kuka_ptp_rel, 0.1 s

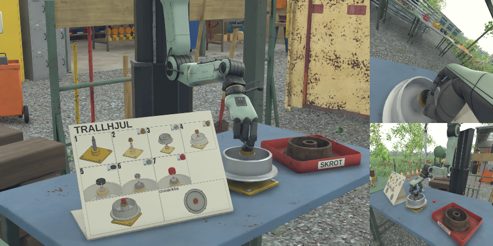R joints -14 2 101 -14 -66 23, 591 97 131, 4 -1 -100, 99 -12 4, 5, tips 23 39 128, 25 72 130, 8 54 76, -14 52 67. Torso joints 827. Base. Camera 2029 -529 614, -93 27 -25, 28 96 0

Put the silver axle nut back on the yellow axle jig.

PTP_REL {A1 -1.99, A2 0.99, A3 -1.35, A4 -4.65, A5 -3.11, A6 8.72}
GRIP(0.0)
